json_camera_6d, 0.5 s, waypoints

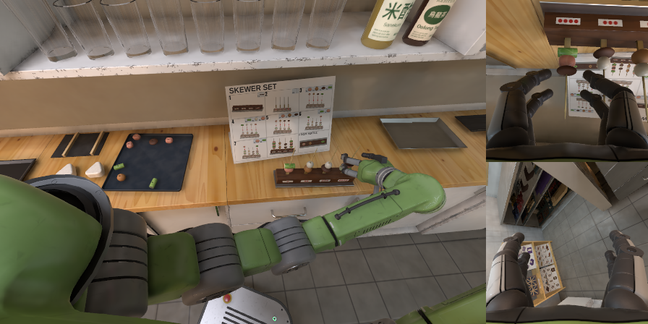R 640 428 378, 43 89 14, -70 23 68, 126, tips 18 -74 147, 18 74 147, -18 74 147, -18 -74 147. L 376 -4 670, -1 -29 96, -100 3 0, 48, tips 18 32 147, 18 -32 147, -18 -31 146, -18 31 146. Base. Head 19 52. Camera 663, 0 -61 -79
{"right": {"position": [0.640, 0.428, 0.378], "rotation": [-0.575, 0.389, -0.720, -0.698, 0.226, 0.680], "gripper": 0.126, "thumb": [0.018, -0.074, 0.147], "index": [0.018, 0.074, 0.147], "middle": [-0.018, 0.074, 0.147], "ring": [-0.018, -0.074, 0.147]}, "left": {"position": [0.376, -0.004, 0.670], "rotation": [0.025, 0.957, 0.288, -1.000, 0.028, -0.005], "gripper": 0.048, "thumb": [0.018, 0.032, 0.147], "index": [0.018, -0.032, 0.147], "middle": [-0.018, -0.031, 0.146], "ring": [-0.018, 0.031, 0.146]}, "base": [0.000, 0.000, 0.000], "head": [0.340, 0.912]}

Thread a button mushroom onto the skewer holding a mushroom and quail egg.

{"right": {"position": [0.640, 0.428, 0.378], "rotation": [-0.575, 0.390, -0.719, -0.696, 0.227, 0.681], "gripper": 0.126, "thumb": [0.018, -0.074, 0.147], "index": [0.018, 0.074, 0.147], "middle": [-0.018, 0.074, 0.147], "ring": [-0.018, -0.074, 0.147]}, "left": {"position": [0.281, -0.001, 0.613], "rotation": [0.097, 0.958, 0.270, -0.992, 0.115, -0.052], "gripper": 0.048, "thumb": [0.018, 0.031, 0.147], "index": [0.018, -0.032, 0.147], "middle": [-0.018, -0.032, 0.146], "ring": [-0.018, 0.030, 0.146]}, "base": [0.000, 0.000, 0.000], "head": [0.342, 0.912]}
